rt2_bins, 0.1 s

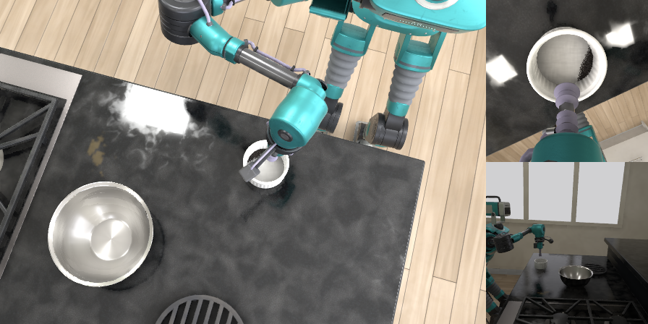R 433 -204 76, 7 -15 -99, -24 -96 13, 40. Camera 734 -176 1060, -27 -7 -96, -27 96 0

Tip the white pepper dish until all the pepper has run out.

0 127 131 129 114 126 131 0
